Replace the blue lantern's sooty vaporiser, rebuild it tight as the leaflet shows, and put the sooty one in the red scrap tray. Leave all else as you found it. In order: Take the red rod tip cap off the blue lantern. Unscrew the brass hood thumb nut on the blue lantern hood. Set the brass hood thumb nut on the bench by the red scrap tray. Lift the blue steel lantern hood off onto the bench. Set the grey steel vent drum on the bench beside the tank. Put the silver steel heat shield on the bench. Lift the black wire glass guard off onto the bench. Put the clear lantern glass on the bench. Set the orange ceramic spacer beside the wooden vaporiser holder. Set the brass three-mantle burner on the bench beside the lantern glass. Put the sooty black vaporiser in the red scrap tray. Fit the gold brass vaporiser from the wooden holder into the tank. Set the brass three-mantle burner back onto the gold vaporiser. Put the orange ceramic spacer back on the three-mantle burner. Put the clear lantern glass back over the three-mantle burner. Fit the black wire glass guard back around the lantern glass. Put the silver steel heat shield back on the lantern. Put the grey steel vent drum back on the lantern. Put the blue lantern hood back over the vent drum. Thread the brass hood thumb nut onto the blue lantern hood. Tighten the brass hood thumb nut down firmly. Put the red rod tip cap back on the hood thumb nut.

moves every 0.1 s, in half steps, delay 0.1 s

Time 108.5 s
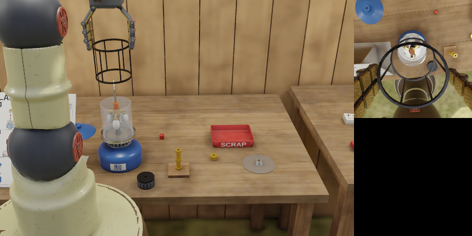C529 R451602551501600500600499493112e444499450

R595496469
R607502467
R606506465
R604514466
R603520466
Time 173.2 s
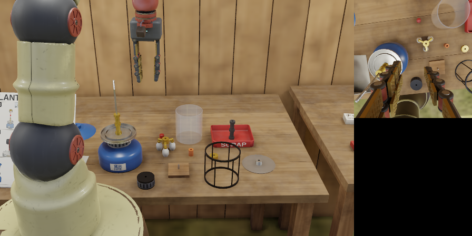C529 R478632561498600500600501493039e455512469

R543596513501500497500
R533602510
R524604507
R516606503
R511604500501500497500
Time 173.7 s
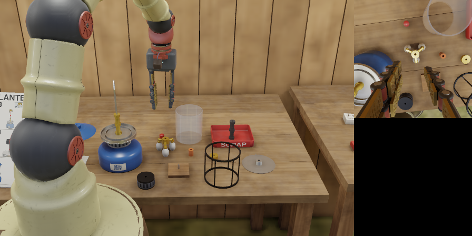C529 R487658564499600500600501493039e463525482

R506596500
R502582499
R499560496
R497536497
R497514499
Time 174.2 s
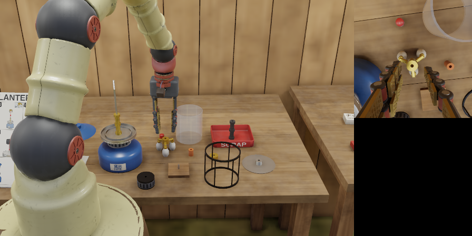C529 R489680564500600500600500493039e466538491

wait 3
R499498498
hold
hold
R497496499
hold
hold
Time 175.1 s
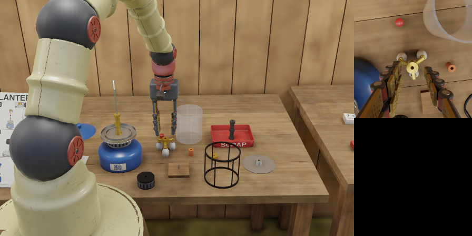C529 R488682565500600500600500493039e467539492

hold
R499514498
R499532498
R499534496
R499524498
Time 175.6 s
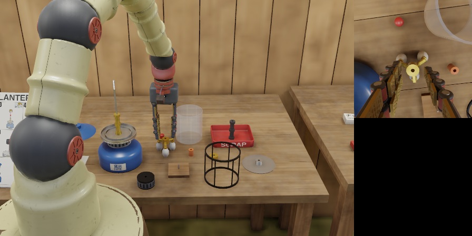C529 R488687565500600500600500493039e467541493

hold
R499500496
R499496498500500500474
Re500502513
hold
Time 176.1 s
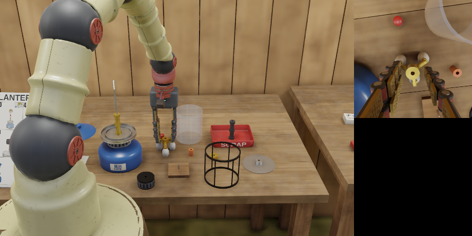C529 R488689564500600500600500493039e467543494

hold
hold
hold
hold
hold
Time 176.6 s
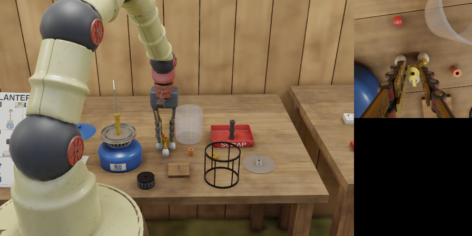C529 R488689565500600500600500493022e467543495

hold
hold
hold
hold
R499474498
R499448496
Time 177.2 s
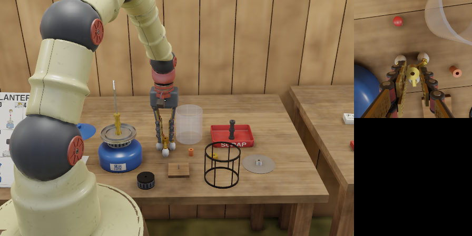C529 R488689565500600500600500493022e467543495

R497414497
R494394496
R492384496
R492384496
R488386496
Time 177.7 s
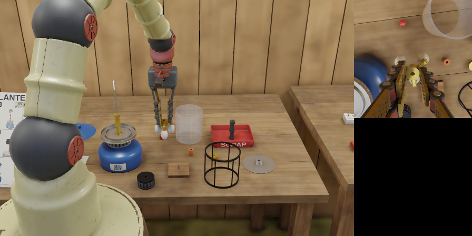C529 R488668564500600501600500493022e464530486

R483386493
R478386491
R473386488
R466390487
R459392485
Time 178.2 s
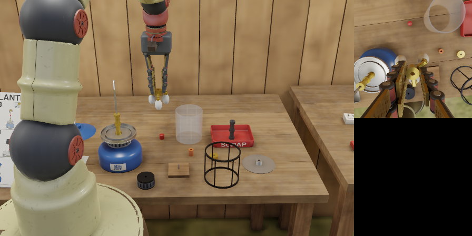C529 R483638563500600500600500493022e459516474

R447400481
R434408476
R422424470
R412438467
R410460468
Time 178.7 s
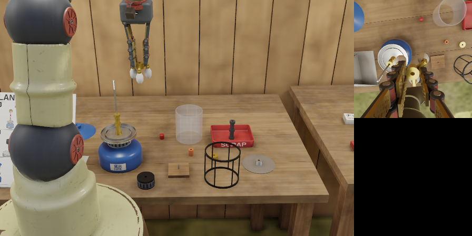C529 R468614557501600500600499493022e450505460

R418480471
R441500478
R468510486
R489508493
hold
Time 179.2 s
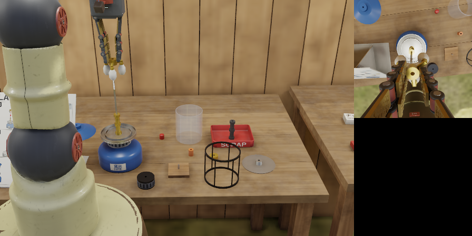C529 R450610551501600500600499493022e444502453

hold
hold
hold
hold
hold
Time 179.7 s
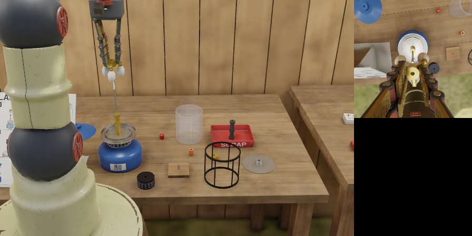C529 R450610551500600500600500493022e444502453

R503496497
hold
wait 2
R501512497
R501528497
R501538497
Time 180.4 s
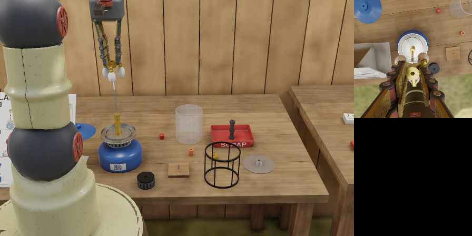C529 R450612551500600500600500493022e444502454

R501536497
R501534497
R503530497
R503528497
R501528497
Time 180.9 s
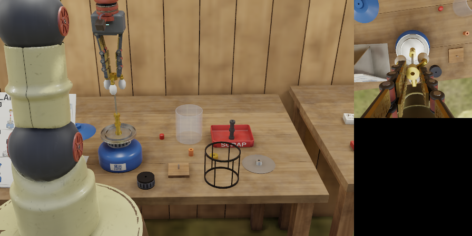C529 R450622551500600500600500493022e444504457

R501532497
R501532497
R501524497
R501514497
hold
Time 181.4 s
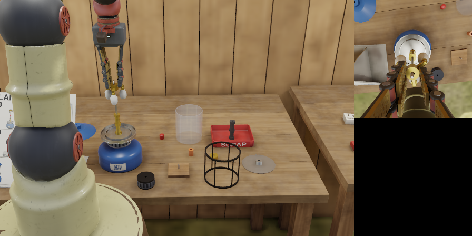C529 R450631551500600500600500493022e445507461

hold
R501496497
hold
R501500497
R501518497
R501538497
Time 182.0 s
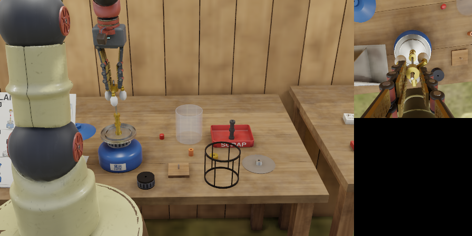C529 R450632551500600500600500493022e445507461

R501556497
R502564499
R501564497
R501554496
R501536496
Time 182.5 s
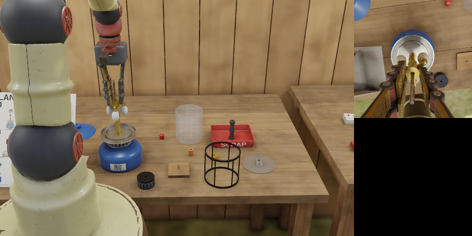C529 R450647551500600499600500493022e445512469

R503520497502500499517
R502506499
R501500497
hold
hold
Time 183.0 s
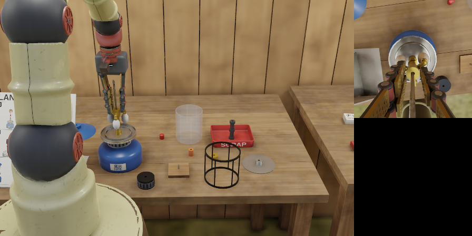C529 R450653551500600500600500493027e445514471

hold
hold
hold
R501474497
R501448497
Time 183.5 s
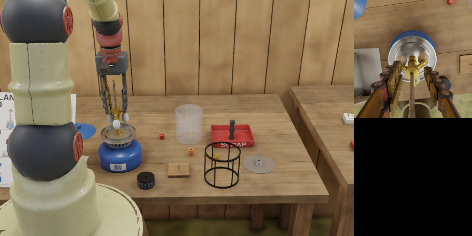C529 R450653551500600500600500493039e445514471

R501416497
R501396497
R501384497
R508390499498500501494
R544420504
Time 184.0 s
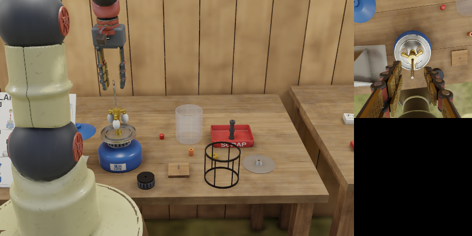C529 R450628551501600501600500493039e444506460

R582454510
R608486513
R615508513
R612524512
R605532510
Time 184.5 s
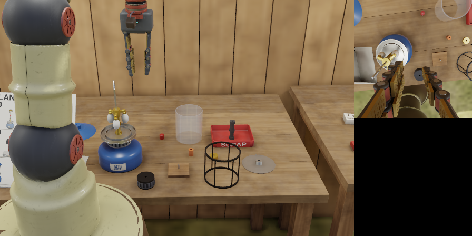C529 R473622554499600499600501493033e452506461

R598546508
R592558508
R583574507
R572584507
R559594505
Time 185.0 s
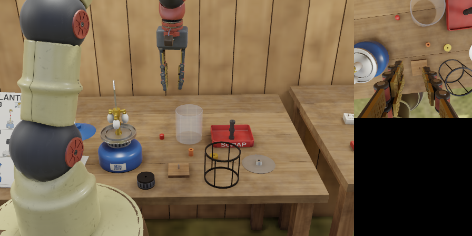C529 R498638557499600499600501493033e464515471

R548598504
R537602502
R528606501
R520608502
R513608500
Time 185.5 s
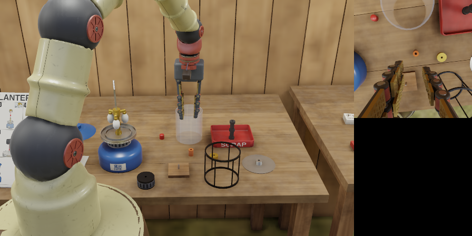C529 R509665558499600499600501493033e474529482

R506600498
R502586499
R497562499
R497540497
R497516499
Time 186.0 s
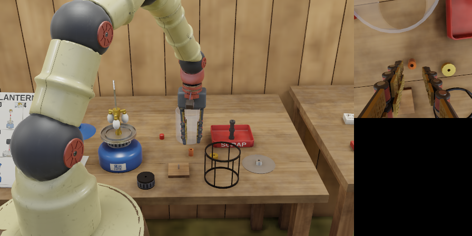C529 R511688559500600499600500493033e480544491

hold
R497496499
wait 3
R496496499
hold
hold
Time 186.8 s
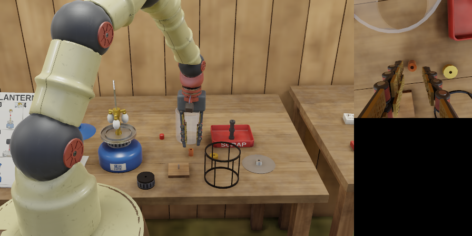C529 R511690559500600500600500493033e480545491

hold
R497512499
R497526499
R497538497
R499538498
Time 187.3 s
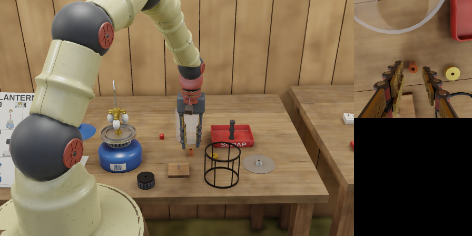C529 R510693559500600500600500493033e480547492

R499530498
R499516498
R497504499
hold
hold
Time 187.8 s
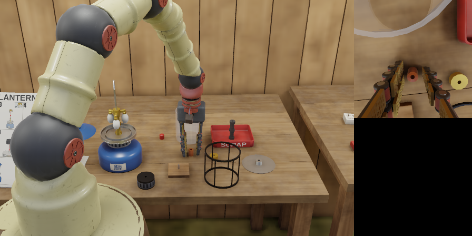C529 R511700559500600500600500493033e481552495

R499496498502500499476
hold
R499496496500500500500
hold
R497496499
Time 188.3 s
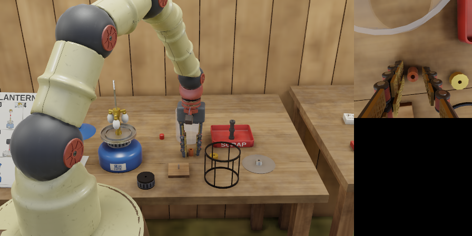C529 R511700559500600500600500493033e481552495

hold
hold
hold
hold
hold
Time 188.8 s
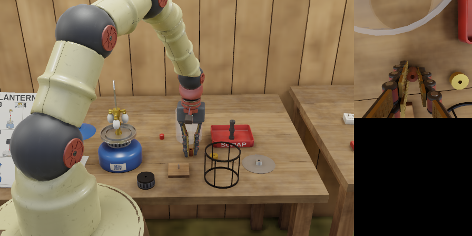C529 R510700559500600500600500493016e481552495

hold
hold
R499474498
R497448499
R496414499
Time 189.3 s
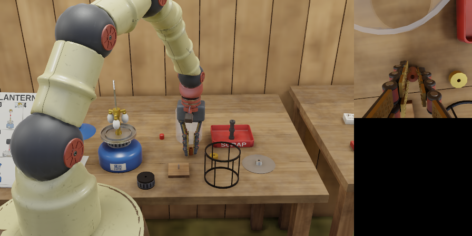C529 R511697559500600500600500493015e481551494

R492396496
R490386497
R484386497
R478386497
R473388495
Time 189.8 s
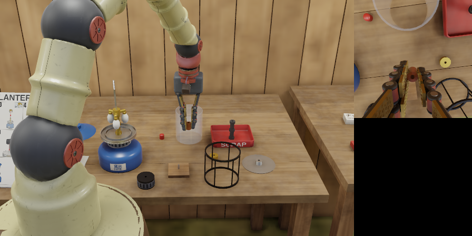C529 R508670558500600501600500493015e476534485

R464392494
R456392494
R444398492
R435404491
R424414488
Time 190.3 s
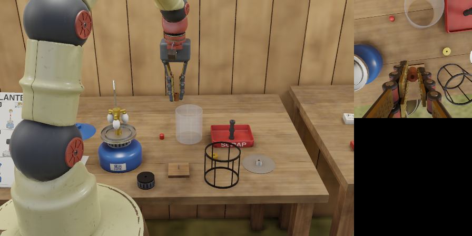C529 R497643557501600501600500493015e466518474

R418422489
R409434487
R400444486
R393456485
R393466485
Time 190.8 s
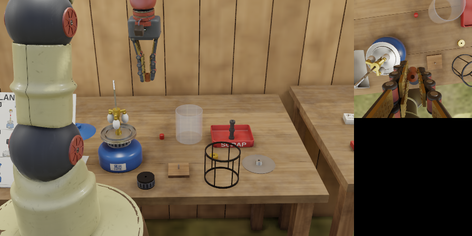C529 R473625554501600500600499493015e454508463

R400478486
R413488488
R437494490
R459496493
R482496496
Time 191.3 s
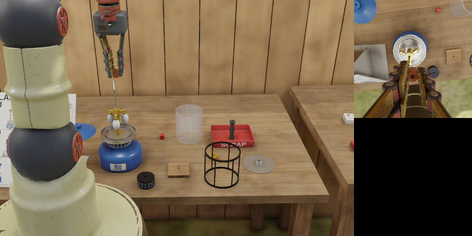C529 R451621551501600500600499493015e445504457

hold
hold
hold
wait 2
R503498497
R505498496
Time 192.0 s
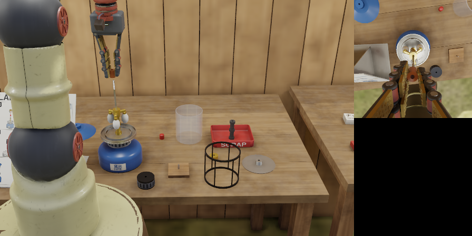C529 R450621551500600500600500493015e444504457

hold
hold
hold
R501506497
R502518499
R502526499
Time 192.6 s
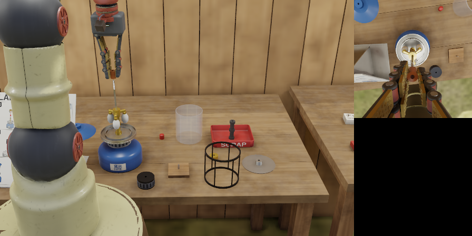C529 R450623551500600500600500493015e444504457

R502528499
R501530497
R501530496
R501524496
R501516497
